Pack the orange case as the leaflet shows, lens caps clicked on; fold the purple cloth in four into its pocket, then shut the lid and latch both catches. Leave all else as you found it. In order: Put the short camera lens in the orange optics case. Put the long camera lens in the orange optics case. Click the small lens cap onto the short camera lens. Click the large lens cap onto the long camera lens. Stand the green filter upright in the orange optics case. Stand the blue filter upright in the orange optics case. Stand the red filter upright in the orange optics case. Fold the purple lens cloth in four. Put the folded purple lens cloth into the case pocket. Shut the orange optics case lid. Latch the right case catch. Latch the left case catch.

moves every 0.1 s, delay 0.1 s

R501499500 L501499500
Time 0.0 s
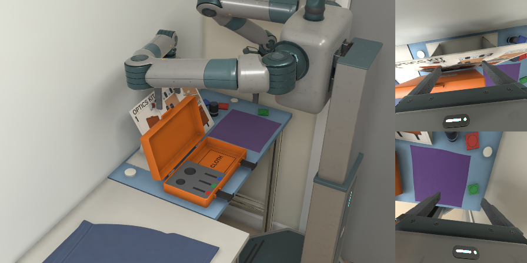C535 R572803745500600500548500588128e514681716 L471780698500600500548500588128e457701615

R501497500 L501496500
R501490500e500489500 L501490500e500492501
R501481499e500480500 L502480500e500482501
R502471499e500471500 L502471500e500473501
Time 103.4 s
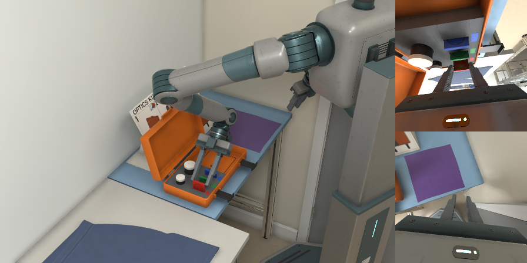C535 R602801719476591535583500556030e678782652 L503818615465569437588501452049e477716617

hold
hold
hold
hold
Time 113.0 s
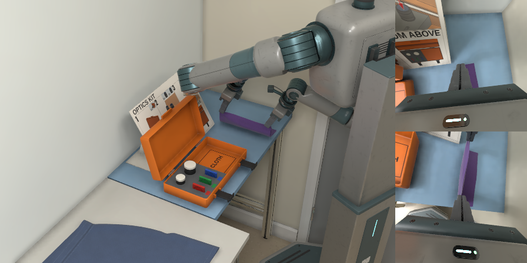C535 R575820710469588537548481586002e674782661 L527820737476591533548481586002e497728650

R487525473507499496500 L487526473507500497500e489512463
R487524473506499497500 L487524473507500497500
R487519473505500498500 L487518474505500497500
R487513476503500499514 L488512476503500498514
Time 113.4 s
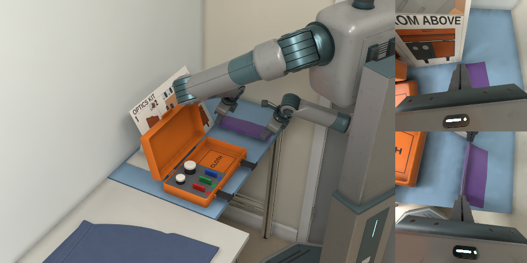C535 R570828701472586543547473584002e671782654 L522828729479589540547474584002e493733639

R491506482 L491506482
R494502487 L494502487
R496498489498500501500 L495496489498500501500
R496494490496500503500 L494489488495500503500
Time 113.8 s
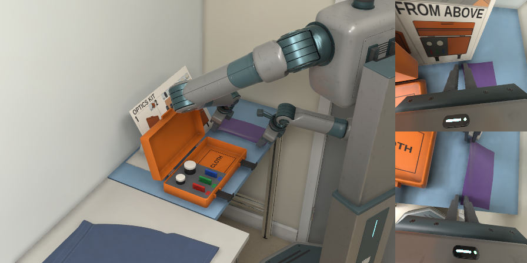C535 R567832695473585545547470583016e668781650 L519832723481589542547471583016e491734631

R496487490494500503500 L496479489493500504500e492484507
R497479492494500504503 L501468491493500504504e491480512
R499470496493500504500 L510455493493500504500e492477516
R501462501493500504505 L517445494492500505505e493475520
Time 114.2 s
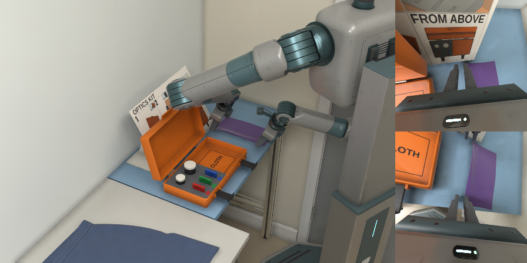C535 R565829692471586541547476585019e668781649 L517827719478590537547476585019e489730631

R503454505492500505500 L524438494492500505500e496474525
R505452506491500505500 L526438494492500505500e498475528
R505463505493500504500 L520454495
R503478503 L512473496496500502500
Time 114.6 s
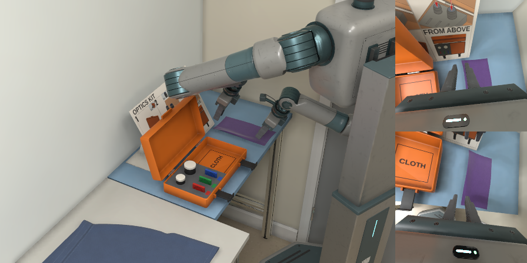C535 R565816693467588534548485586024e667781649 L523810718474592531548485586024e487722638

hold
hold
hold
L502498500
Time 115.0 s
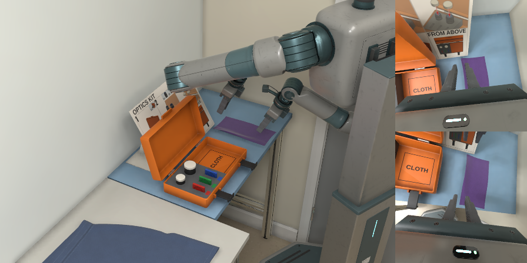C535 R566811694465589531548489587024e666781650 L526803717472592528549489587024e486720640

R502499501 L502499499500501500500
R503501509499500500500 L501502493499508501500
R504502517498500499500 L499507485499516502500
R504504525497500499500 L499510479499522502500
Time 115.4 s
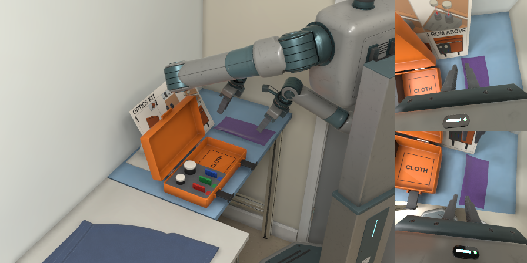C535 R566811695465589530549489587024e666781650 L526804716473592528552489585024e486720640

R505504528497501499500 L499512477500525502500
R505505528496501499500 L501512479500526502500e487491475
R505504529496501499503 L502512481500527503500e488490478
R504504529496501499500 L504511484500527503500e489489482
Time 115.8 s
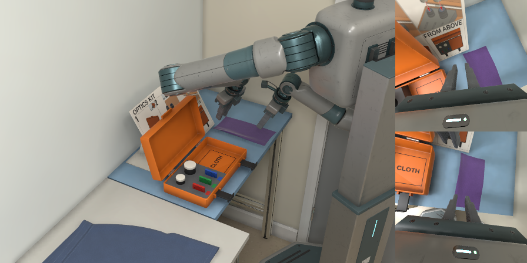C535 R567813703467590527549492587024e664782656 L525807709479592534572491569024e482718632

R503505530496501498500 L506511486500527502500
R502505530 L508511489500527502500
R501506529496500498500 L509511492500527502503
R500506528496500499500 L511511495501527502500
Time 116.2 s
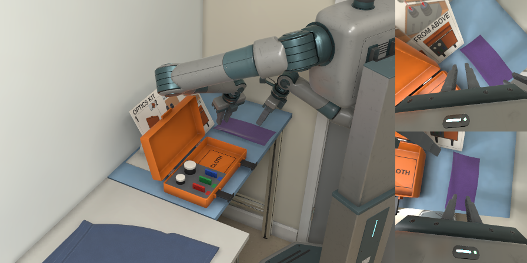C535 R567815712469592524549494587027e662782663 L527811705487591539589493545024e479715627

R500506528496501499500 L512511498501527502500e497492499
R498506528496501499500 L514511500501527502500e498491504
R496507527496501498500 L515511501501527502500e499491508
R494508526495501498500 L516511504502527502500e500491512
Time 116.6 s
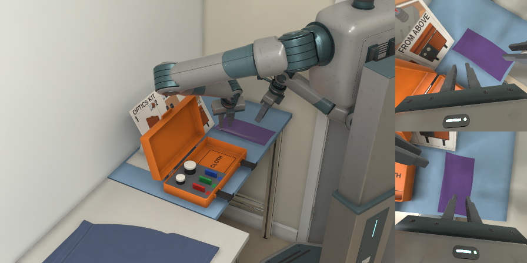C535 R567817721470593520550498587027e659781669 L530815705497591542598495517027e478713626

R491508525495500498500 L517511506502527502500
R489508523495500498500 L518511509502527502500
R486509521495500499503 L520511511501527502503
R483509517495501499500 L522510513502527501500
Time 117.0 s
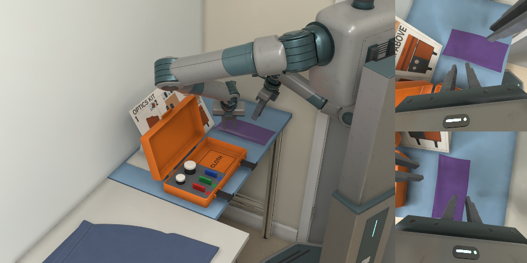C535 R564820729473595515550501586027e654780677 L535819707507590543599497488027e478711630

R480510511495501499500 L524510515502527501500
R477509508496501498500 L524510517502527501500
R476509505496500498500 L523510517502525501500
R483506503 L517507514501519501500
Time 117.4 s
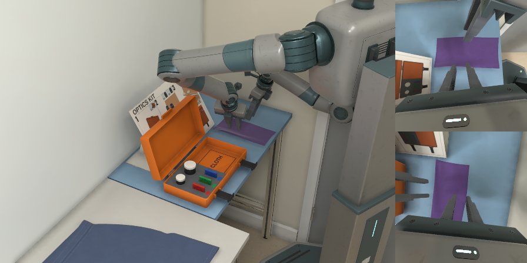C535 R557823733474596510551505586030e647778682 L542822712519589541592499460030e481708639

R491503502
L505500503
hold
hold
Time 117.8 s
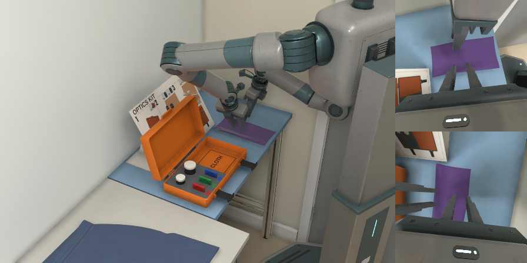C535 R554825734475597508551506586030e642776684 L545824715523589539586500449030e483705647

hold
R506510507500502501507 L503513501500501500500
R511519514500503501500 L504525502500502500500
R513525514 L504528501
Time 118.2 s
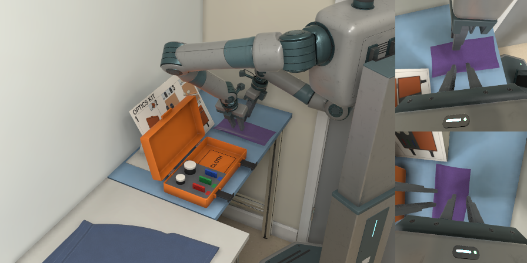C535 R554826734475596508551506586037e642776684 L545825715524589539586500448030e484705647

R509522509 L503521501
R505517504 L501513500
R502512500500501500492 L501509499500501501497
R500508497 L501506499500500501495
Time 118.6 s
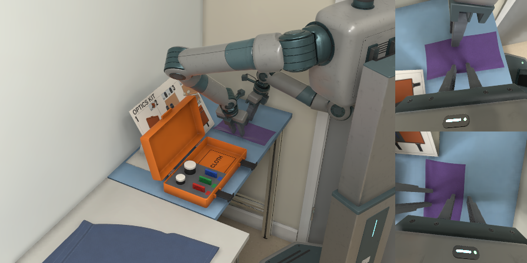C535 R556833737475596509553506585037e645777685 L545832715524589539585500447030e486711648

R498504495500500500485 L501503500500500500490
R496503493 L502503499500500500500
R495503491
R495503491499500501489 L501503499500500500491
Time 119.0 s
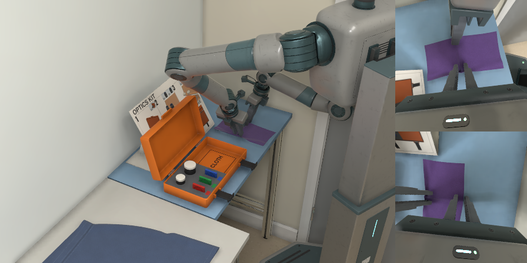C535 R556834737475596510553505584021e644777685 L545833715524589539585500447018e487712649

R496503492
R499503495499500501495 L501503499500500500495
R499503496499500500495
L501503499
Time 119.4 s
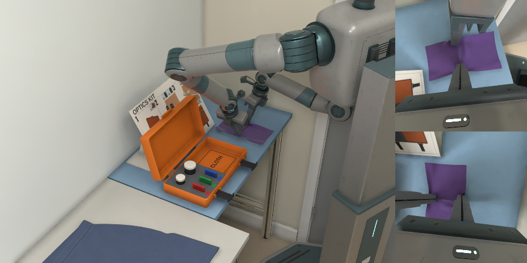C535 R555833735475596509553506584002e644777684 L546833715524589539585500447002e487712648

hold
hold
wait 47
R501494497 L501494499
R501483497499500501500 L500483499
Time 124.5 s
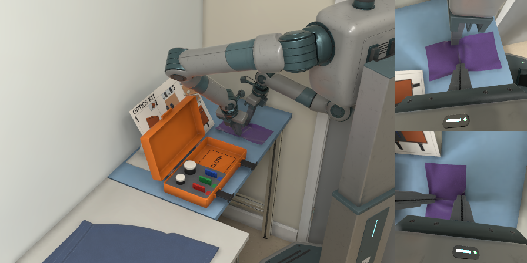C535 R555833735475596509553506584002e643777684 L546833715524589539585500447002e487712648

R499466497499500505500 L499466498501499502500
R498454496498500508500 L498454496502499504500
R499461496498499508500 L499461495
R501476497 L501475497
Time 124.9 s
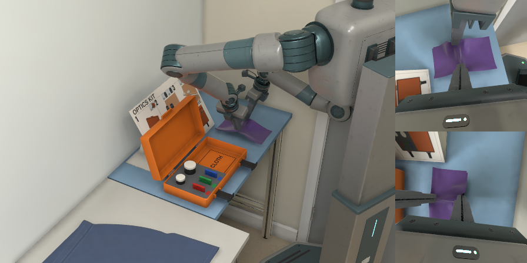C535 R554824734470595508553509584002e644777683 L545824715522589540585502447002e484707646

R501490499
hold
hold
hold
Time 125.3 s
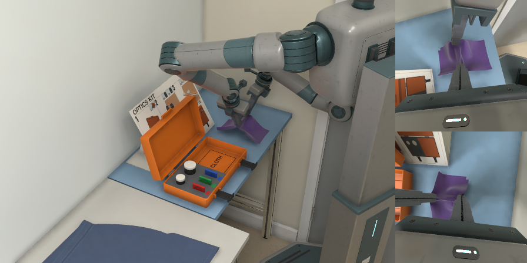C535 R554820734467594507552512585002e645777683 L545820714521589540585504447002e482704645

L501499499
hold
R501496499500500501500 L501496499
R499480499499500505500 L500481498501499502500
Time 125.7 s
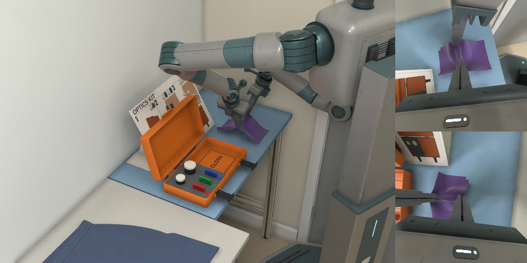C535 R554820734467594507552512585002e645777683 L545819714521589540585504447002e482704645

R498462497498500509500 L498463497502499504500e491478494
R497446496497501512500 L497448495503498506500e487469490
R496439494496501514500 L496441493504498506500e487463490
R492438490495501515500e495498501 L493440490504499506500e486463486
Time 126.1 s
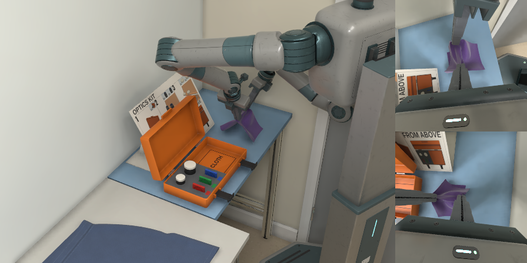C535 R553809733459591505551518584002e645777682 L544809713517589543585508449002e480699643

R487441484495501515500e498498508 L488442485504499506500e485465478
R478451474496501513500e497498505 L480452476503499506500e482478460
R470462465496501512500e498499505 L472462467503499505500
R463475457497501510500e498499503 L466475458502499504500
